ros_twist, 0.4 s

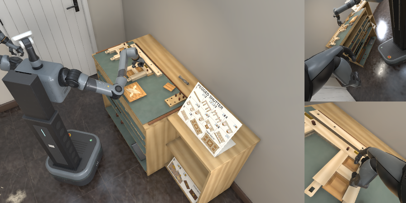R 552 -500 915, -9 24 -97, 76 -61 -22, 14, tips 17 25 107, 26 68 109, 6 43 75, -13 40 66. L 368 453 1004, 0 -1 -100, -17 99 -1, 20, tips 17 -21 107, 26 -72 109, 6 -44 75, -13 -40 67. Base. Camera -932 -987 2294, 63 15 -76, 23 -97 0

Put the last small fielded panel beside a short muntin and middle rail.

right_twist: {linear: {x: -0.107, y: -0.406, z: 0.002}, angular: {x: -0.13, y: -0.16, z: 0.12}}
right_gripper: {position: 0.015}
right_thumb: {thumb_x: 0.000, thumb_y: 0.000, thumb_z: 0.000}
right_index: {index_x: 0.000, index_y: 0.000, index_z: 0.000}
right_middle: {middle_x: 0.000, middle_y: 0.000, middle_z: 0.000}
right_ring: {ring_x: 0.000, ring_y: 0.000, ring_z: 0.000}
left_twist: {linear: {x: 0.000, y: 0.000, z: 0.000}, angular: {x: 0.00, y: 0.00, z: 0.00}}
left_gripper: {position: 0.020}
left_thumb: {thumb_x: 0.000, thumb_y: 0.000, thumb_z: 0.000}
left_index: {index_x: 0.000, index_y: 0.000, index_z: 0.000}
left_middle: {middle_x: 0.000, middle_y: 0.000, middle_z: 0.000}
left_ring: {ring_x: 0.000, ring_y: 0.000, ring_z: 0.000}
cmd_vel: {linear: {x: 0.000, y: 0.000}, angular: {z: 0.000}}
